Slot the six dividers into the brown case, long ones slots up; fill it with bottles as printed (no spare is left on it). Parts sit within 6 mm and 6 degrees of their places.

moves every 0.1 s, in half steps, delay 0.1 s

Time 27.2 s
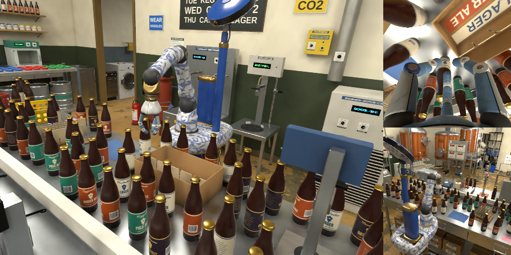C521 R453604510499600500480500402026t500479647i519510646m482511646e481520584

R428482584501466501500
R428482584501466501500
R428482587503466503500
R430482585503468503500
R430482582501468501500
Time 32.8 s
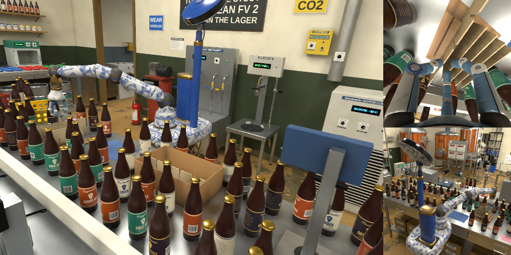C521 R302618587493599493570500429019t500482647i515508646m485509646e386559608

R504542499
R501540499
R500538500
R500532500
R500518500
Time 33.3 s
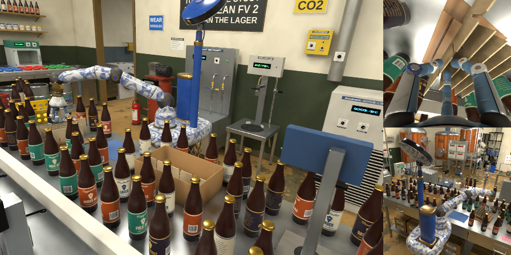C521 R302628587493599493570500429019t500482647i515508646m485509646e387558608

hold
R500500500
hold
Rt500503500i498499501m501499501
Rt500505500i497498501m503498501
Rt500505500i496498500m504497500
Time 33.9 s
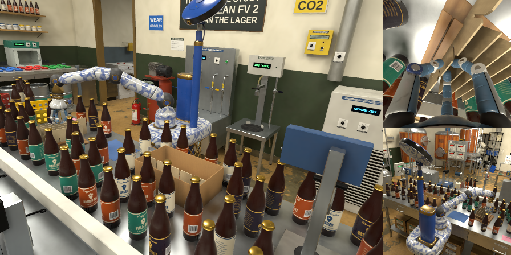C521 R302630587493599493570500429017t500484647i515508647m486509647e386558608

Rt500505500i495497500m505497500
Rt500505500i495497500m505497500
Rt500505500i495497500m505497500
Rt500500499i494497499m501499499
Rt500502499i497498499m503498499
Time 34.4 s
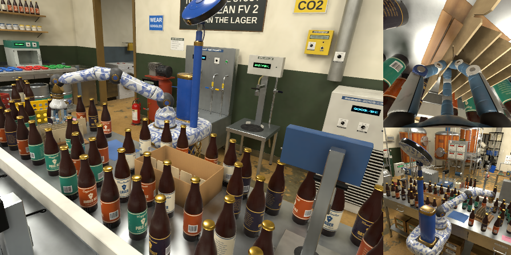C521 R302630587493599493570500429005t500490648i509506648m491506648e386558608

Rt500511495i489493493m512492493
Rt500519490i481488486m521487486
Rt500523485i476484479m525484479
Rt500522486m523484480
hold
Rt500521487i477484481m522484481
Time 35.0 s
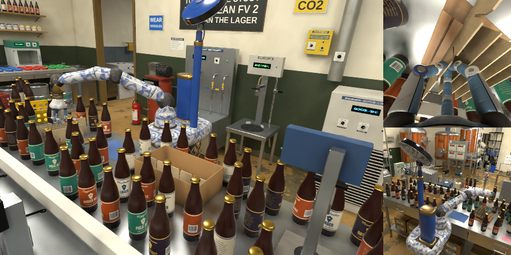C521 R302630587493599493570500429000t500492646i506505646m495504646e386558608

hold
R500496500
R500478500
R500456500
R503440500
R503436500i478483481m522483481
R503432500501500501500
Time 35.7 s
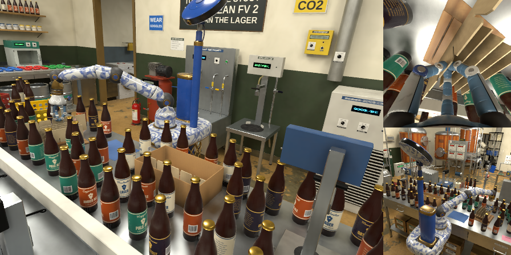C521 R302623586492599493570500429000t500492646i506505646m495504646e387557608

R503428497504502504500
R510426493507502507500
R517428489511500508500
R530434487510500507500
R544438484506500506500
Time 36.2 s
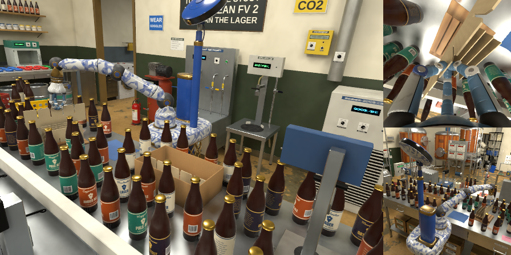C521 R304604585488599497569507428000t500491646i506504646m495504646e390552607

R566442476t500522486i479482481m521482481
R585446463
R595448456
R596450457
R595452459
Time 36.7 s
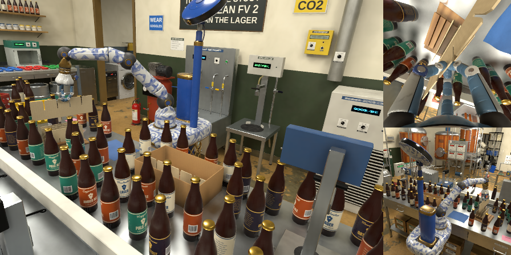C521 R322590578484599500569511428000t500491646i506504646m495504646e408533605

R596452457
R596454457
R596458457i479482482m520482482
R597462458500510497500
R599464457500522497500
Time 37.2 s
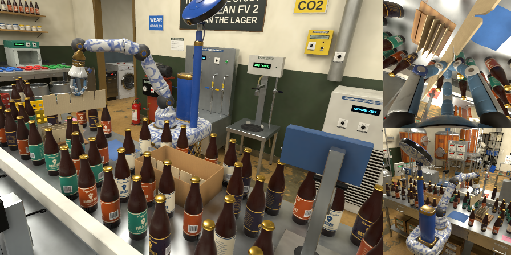C521 R349577565484599500569511428000t500491646i506504646m495504646e431520607

R602468454500528497500
R603472453497528497500
R602476451497530497500
R600480453497530497500
R602486449497530497500i480482482
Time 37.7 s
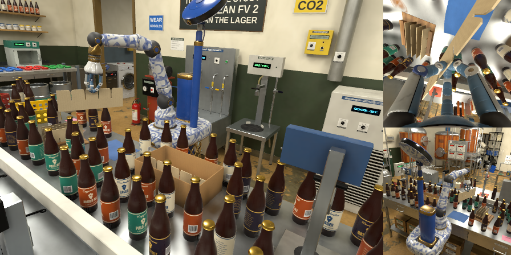C521 R373570555485599501551509415000t500491646i506504646m495504646e441517609

R602492449499530499500
R602494449499530499500
R600498447497528497500m519482483
R600504447499528496500
R602506446497528497500
